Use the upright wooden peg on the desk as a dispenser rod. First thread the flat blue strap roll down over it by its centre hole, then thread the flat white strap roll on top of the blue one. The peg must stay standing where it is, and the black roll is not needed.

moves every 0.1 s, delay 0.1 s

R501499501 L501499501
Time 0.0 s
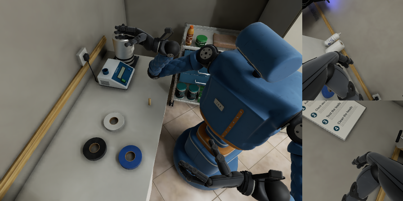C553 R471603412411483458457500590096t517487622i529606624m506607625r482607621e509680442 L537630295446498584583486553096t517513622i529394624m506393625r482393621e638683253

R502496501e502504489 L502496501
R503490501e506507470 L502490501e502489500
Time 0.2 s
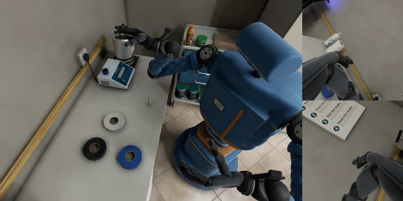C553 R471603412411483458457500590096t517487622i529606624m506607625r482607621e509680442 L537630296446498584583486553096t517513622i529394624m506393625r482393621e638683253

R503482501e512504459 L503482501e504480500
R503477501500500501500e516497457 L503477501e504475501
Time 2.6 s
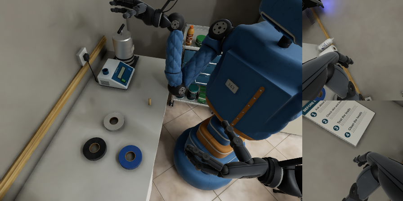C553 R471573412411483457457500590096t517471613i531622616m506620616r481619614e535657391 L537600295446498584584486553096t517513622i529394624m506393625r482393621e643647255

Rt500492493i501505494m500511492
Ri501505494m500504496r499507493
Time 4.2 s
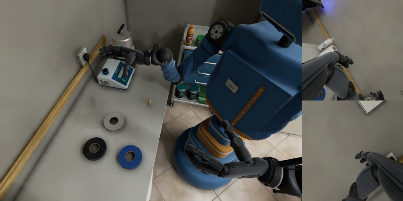C553 R462618381427520435432484572096t517468610i531625611m506626612r480626609e541678428 L537600295446498584584486553096t517513622i529394623m506393625r482393621e643647255

R499541471509492494500e507505505
R501540472510492494500e506503502
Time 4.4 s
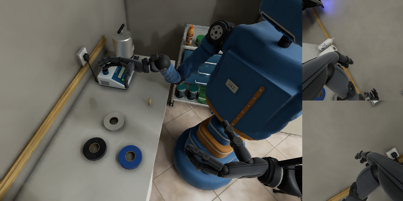C553 R461628374432528432427482566096t517468610i531625611m506626612r480626609e544679430 L537600295446498584584486553096t517513622i529394623m506393625r482393621e643647255

R502540472510492494500e505503501
R503541472510492493500e504502500
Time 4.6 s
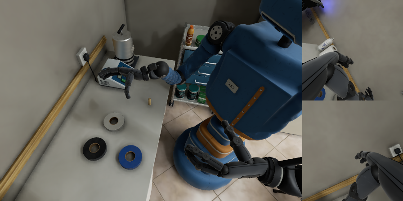C553 R462638367438536431422481560096t517468610i531625611m506626612r480626609e545680430 L537600295446498584584486553096t517513622i529394624m506393625r482393621e643647255

R505541472510492493500e503501499
R506541472509492494500e502501497
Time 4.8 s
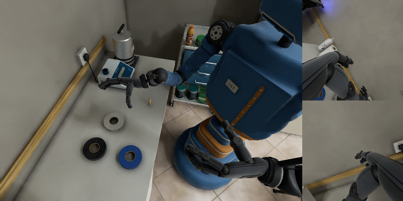C553 R462647361444545430417481553096t517468610i531625611m506626612r480626609e546681430 L537600295446498584584486553096t517513622i529394624m506393625r482393621e643647255

R507541472509492494500e501501495
R509540472510492494500e501500493
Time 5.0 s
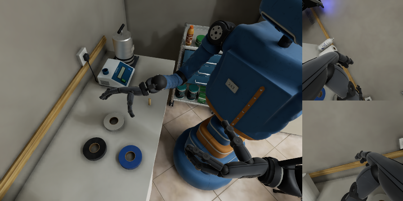C553 R464657354451552430414481547096t517468610i531625611m506626612r480626609e547681430 L537600295446498584584486553096t517513622i529394624m506393625r482393621e643647255

R510540472510492494500e500499492
R511540472509492494500
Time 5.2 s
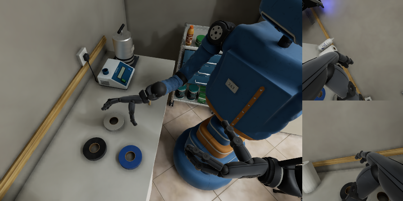C553 R467670346460562432409482538096t517468610i531625611m506626612r480626609e548681428 L537600295446498584584486553096t517513622i529394624m506393625r482393621e643647255

R512540472509492494500e497498490
R514539472509492493500e489494494
